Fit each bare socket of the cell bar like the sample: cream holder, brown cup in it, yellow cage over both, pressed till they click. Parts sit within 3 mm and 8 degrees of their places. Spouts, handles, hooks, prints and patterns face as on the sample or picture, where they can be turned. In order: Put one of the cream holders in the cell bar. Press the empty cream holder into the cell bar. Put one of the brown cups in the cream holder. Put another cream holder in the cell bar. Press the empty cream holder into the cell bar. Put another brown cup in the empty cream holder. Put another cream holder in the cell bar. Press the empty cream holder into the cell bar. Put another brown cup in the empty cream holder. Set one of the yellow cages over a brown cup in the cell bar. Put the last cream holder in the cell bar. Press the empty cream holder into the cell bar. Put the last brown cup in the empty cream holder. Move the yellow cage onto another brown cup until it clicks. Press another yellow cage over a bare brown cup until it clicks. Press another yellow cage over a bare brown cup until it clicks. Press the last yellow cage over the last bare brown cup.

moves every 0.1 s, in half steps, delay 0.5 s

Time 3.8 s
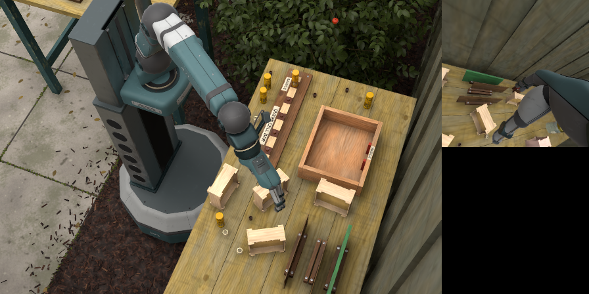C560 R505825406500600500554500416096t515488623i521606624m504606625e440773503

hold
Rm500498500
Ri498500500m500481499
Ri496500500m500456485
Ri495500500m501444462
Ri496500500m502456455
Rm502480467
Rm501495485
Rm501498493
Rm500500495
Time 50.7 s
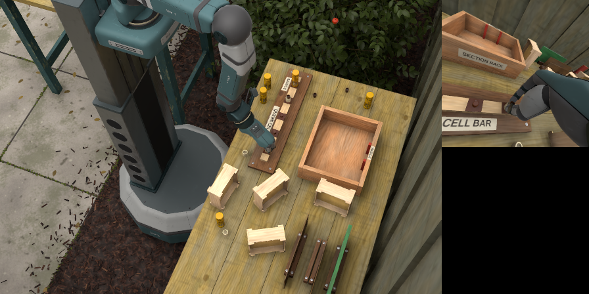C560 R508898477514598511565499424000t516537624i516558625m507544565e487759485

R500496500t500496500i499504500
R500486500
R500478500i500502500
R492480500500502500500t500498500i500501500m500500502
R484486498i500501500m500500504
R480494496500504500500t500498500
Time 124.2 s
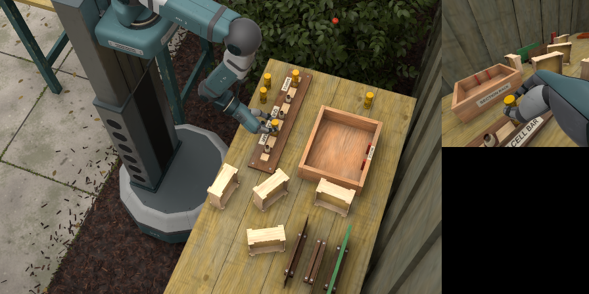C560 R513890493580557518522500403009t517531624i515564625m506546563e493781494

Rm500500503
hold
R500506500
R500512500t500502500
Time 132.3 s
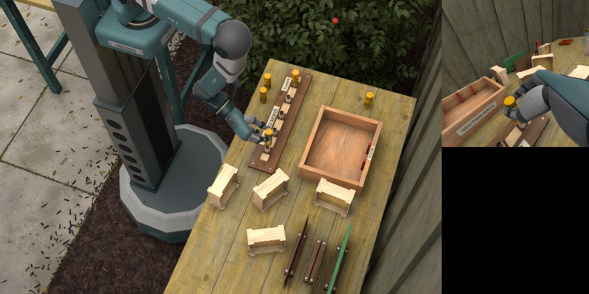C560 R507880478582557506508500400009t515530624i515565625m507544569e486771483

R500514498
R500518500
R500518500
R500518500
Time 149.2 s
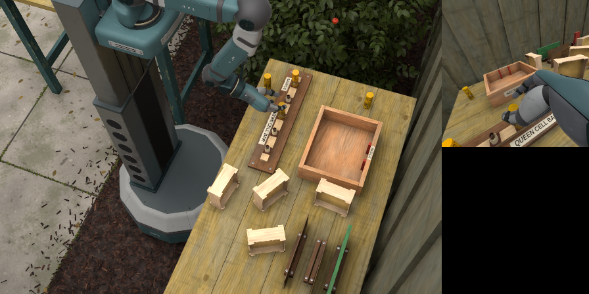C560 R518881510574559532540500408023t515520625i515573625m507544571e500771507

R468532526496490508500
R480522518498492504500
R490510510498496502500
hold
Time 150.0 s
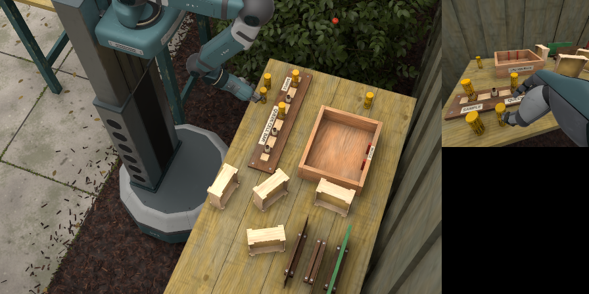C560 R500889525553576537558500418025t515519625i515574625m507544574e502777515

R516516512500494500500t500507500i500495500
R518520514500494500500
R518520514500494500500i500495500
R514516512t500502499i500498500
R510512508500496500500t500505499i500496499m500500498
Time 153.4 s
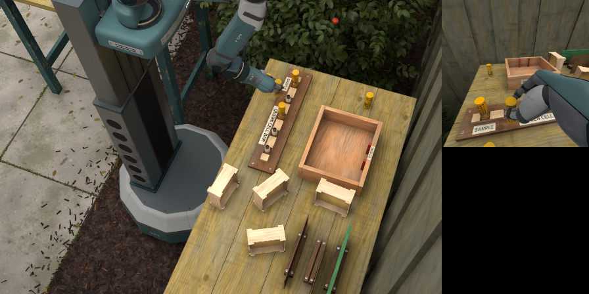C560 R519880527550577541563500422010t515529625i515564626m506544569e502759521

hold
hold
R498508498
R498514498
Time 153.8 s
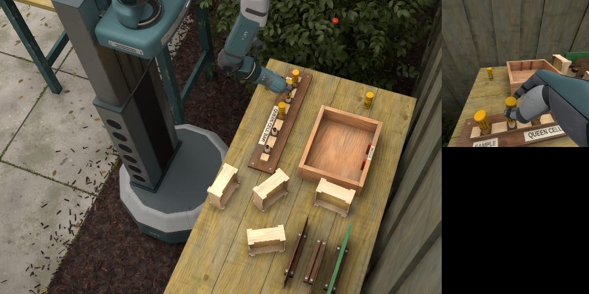C560 R527880525550577540563500422010t515529625i515564626m506544569e502757520

R500518498
R500518498
R498518498
R498518500
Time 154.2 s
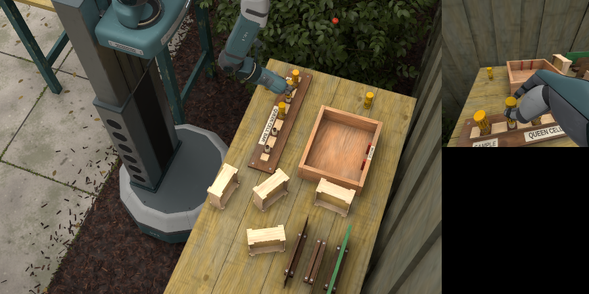C560 R527881525550577540563500422010t515529625i515564626m506544569e502757520

R500518500500500500500
R500516500
R500512498
R500508498
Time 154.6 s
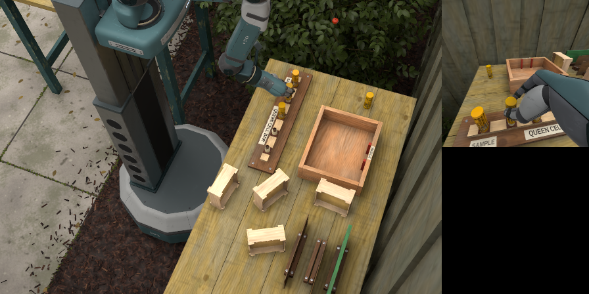C560 R527885525550577540563500422010t515529625i515564626m506544569e502761520

hold
R500502500
hold
hold
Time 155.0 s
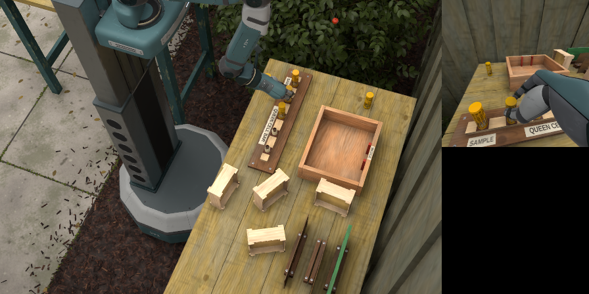C560 R527888525550577540563500422010t515529625i515564626m506544569e503765520

R500492500
R500482500
R500472500
R500464498
R502462492500502500500
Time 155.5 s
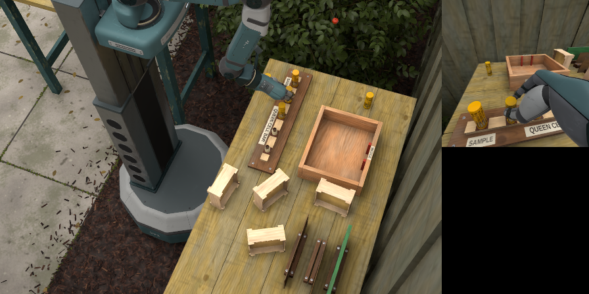C560 R527889525550577540563500422010t515529625i515563626m506544569e503766520

R506462482500504500500
R510454468502508500500
R514444454502512500500
R508440438500516500500
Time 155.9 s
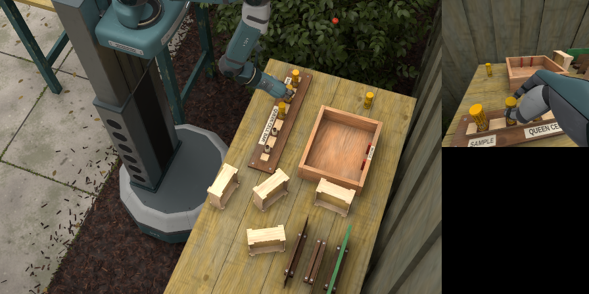C560 R527886525550577540563500422010t515529625i515563626m506544569e503762520

R498446424500518500500
R472468422500522500500
R448494426500522500500
R440526438498520500500
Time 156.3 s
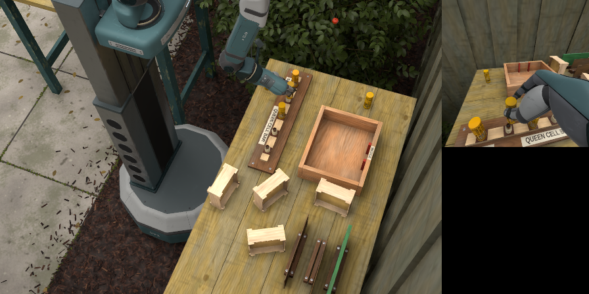C560 R528877521551577539560500420010t515529625i515563626m506544569e501753518

R446550448498518500500
R458558460500514500500
R470554472500512500500
R480540482
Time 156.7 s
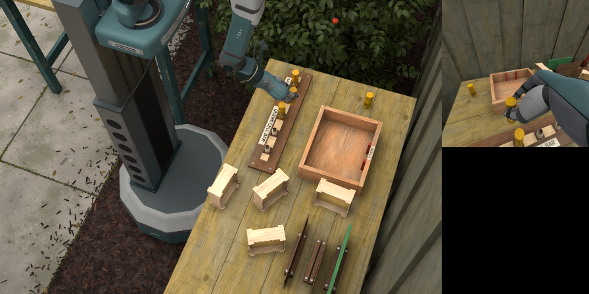C560 R527867506556577532549501413010t515529625i515563626m506544569e494741509

R486524490500504500500
R494510494
hold
hold
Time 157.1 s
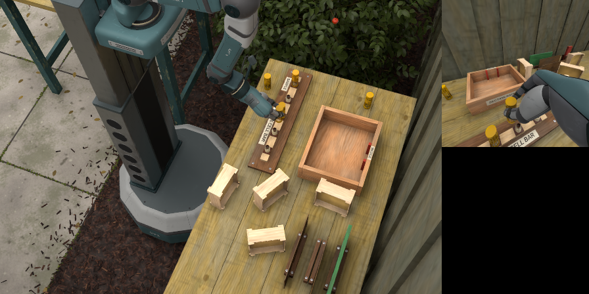C560 R516875495559577524537500407010t515529625i515563626m506544569e493751497

R500500500
hold
R500506500
R500512500
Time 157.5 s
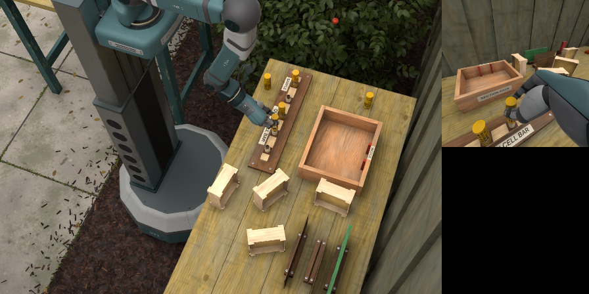C560 R513881493560577522534500406010t515529625i515563626m506544569e493758494

R500516500
R500518500
R500520500
R500518500
R500516500
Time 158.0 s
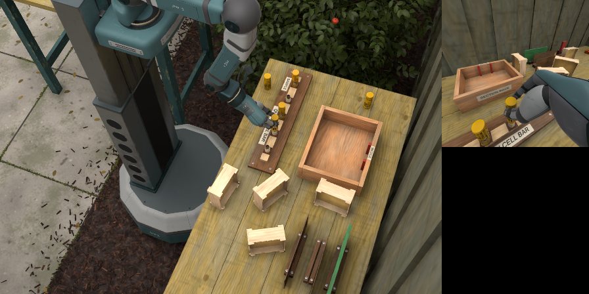C560 R513881493560577522534500406010t515529625i515563626m506544569e493759494

R500514500
R500512498
R500510498
hold
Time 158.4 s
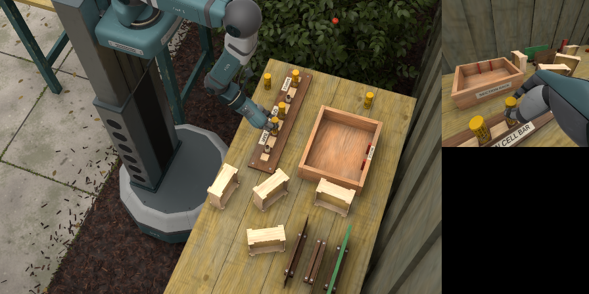C560 R514886493560577522534500406010t515529625i515563626m506544569e493763494

hold
hold
R500492500
R500482500
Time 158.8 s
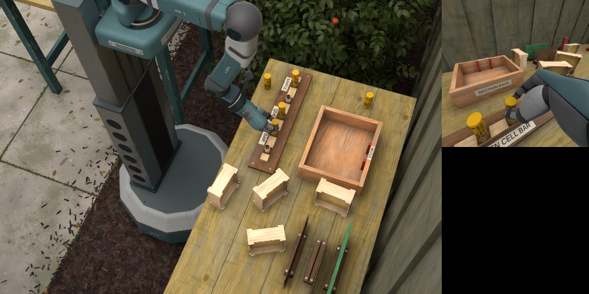C560 R514889492560577522534500406010t515529625i515563626m506544569e493766494

R500472500
R498466498
R494468490500504500500
R490476478500506500500
R484484460500512500500
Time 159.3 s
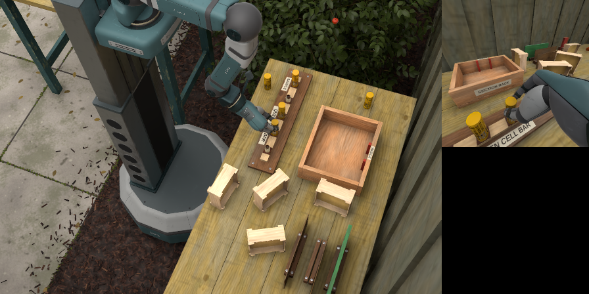C560 R514888492560577522534500406010t515529625i515563626m506544569e493766494

R478490448500516500500
R476498448500516500500
R478504452500514500500
R484506464500510500500
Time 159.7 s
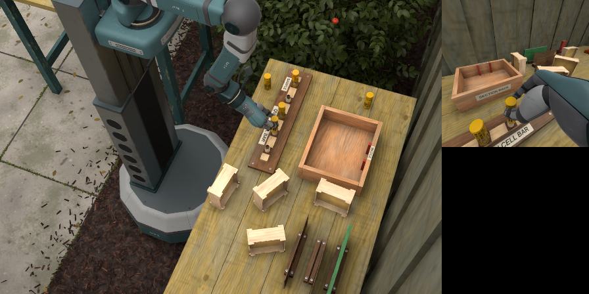C560 R513882492560577521533500406010t515529625i515563626m506544569e492760493

R490506478500506500500
R494504488
hold
R500500498500500500500
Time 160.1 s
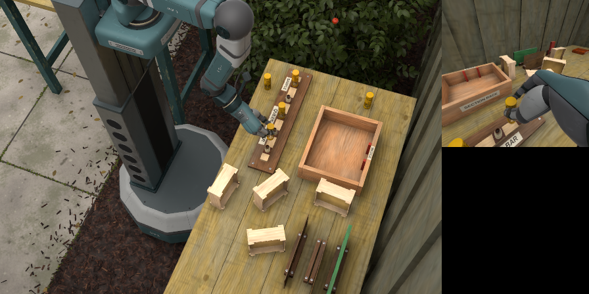C560 R509880482562577515524500403010t515529625i515563626m506544569e487757487

R500500500
hold
R502500500
R504502498
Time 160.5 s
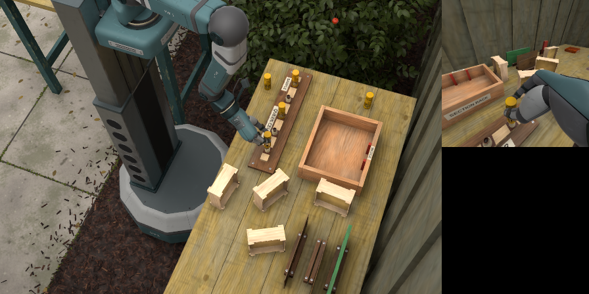C560 R507881477563577512518500402010t515529625i515563626m506544569e485758483

R502506498
R500512500
R500514500
R500516500
R500518500
R500518500
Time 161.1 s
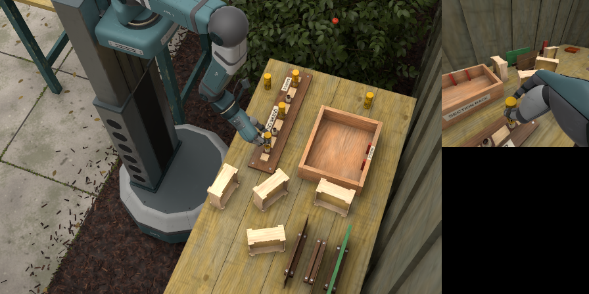C560 R507881476563577512518500402010t515529625i515563626m506544569e485758483

R500518500
R500516500
R500512500
R500508500
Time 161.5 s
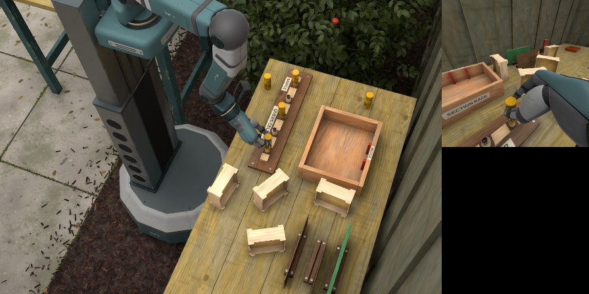C560 R507884476563577512518500402010t515529625i515563626m506544569e485761483

hold
hold
R500502498
hold
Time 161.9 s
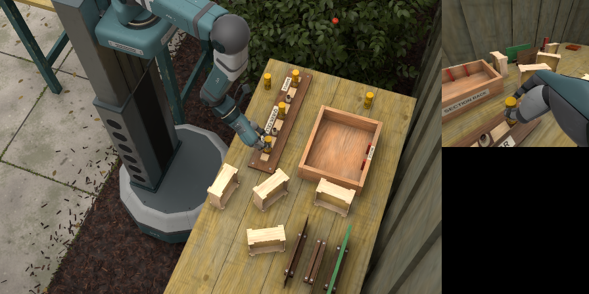C560 R507888476563577512518500402010t515529625i515563626m506544569e486765482

Rt499508498i501492497
R498504500t500517495i503483494m500500499
R498506500t502528490i505474489m500500498
R498508500t503532487i506471487m500500497
